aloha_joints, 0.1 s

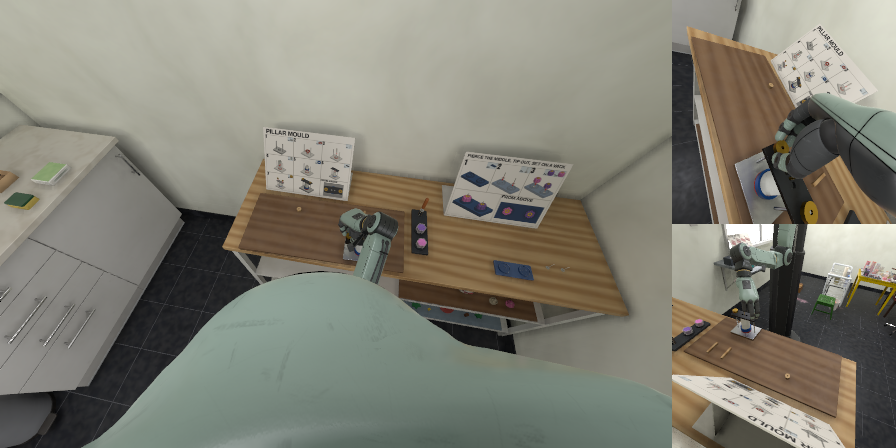R joints 32 3 103 28 -82 -49, 528 -148 151, 0 0 -100, 94 33 0, 20, tips 20 38 148, 31 76 150, 8 77 149, -13 52 68. Torso joints 834. Camera 96 -11 979, 51 -10 -85, -19 -98 0
[0.550, 0.056, 1.791, 0.492, -1.427, -0.856, 0.17, 0.020, 0.038, 0.148, 0.031, 0.076, 0.150, 0.008, 0.077, 0.149, -0.013, 0.052, 0.068, 0.834]

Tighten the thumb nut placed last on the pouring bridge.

[0.522, 0.010, 1.838, 0.410, -1.339, -0.688, 0.04, 0.021, 0.046, 0.146, 0.030, 0.071, 0.148, 0.008, 0.073, 0.148, -0.013, 0.052, 0.068, 0.834]
